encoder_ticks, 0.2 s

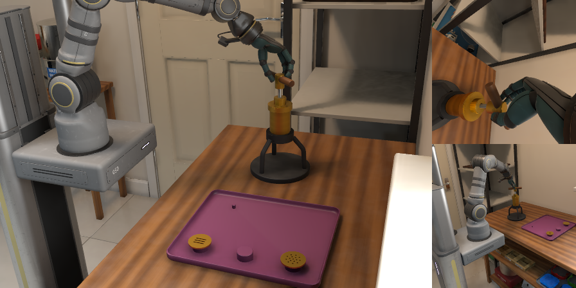R joints -1 14 27 97 -24 28 -15, 543 197 266, 33 -28 -90, 67 74 1, 27, tips 13 19 104, 18 58 105, 3 59 105. Torso joints 521. Base. Camera 856 -967 636, -36 84 -42, 93 37 -5
2041,2205,2359,3150,1780,2366,1877,27,13,19,104,18,58,105,3,59,105,521,0,0,2048

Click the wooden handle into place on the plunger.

2083,2242,2392,3112,1862,2404,1814,55,13,3,104,18,75,105,3,75,105,521,0,0,2048
